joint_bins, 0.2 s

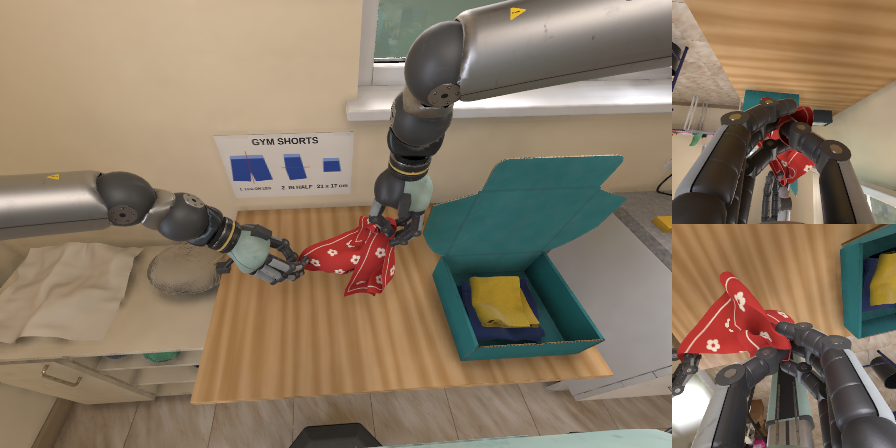R joints 131 28 -122 117 -65 27 -84, 468 -133 314, 0 0 -100, -20 -98 0, 0, tips 0 -4 143, 23 1 144, 0 13 148, -23 2 145. L joints 106 54 -120 124 -29 12 -17, 453 58 234, 4 -69 -72, 100 4 1, 0, tips 0 4 145, 23 3 143, 0 -10 149, -23 5 143. Torso joints 836. Base. Camera 134 -4 720, 66 -4 -75, -6 -100 0

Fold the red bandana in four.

124 129 131 131 126 124 156 0 128 128 128 128 128 128 128 128 128 128 128 128 145 123 132 131 105 132 138 0 128 128 128 128 128 128 128 128 128 128 128 128 128 128 128 128
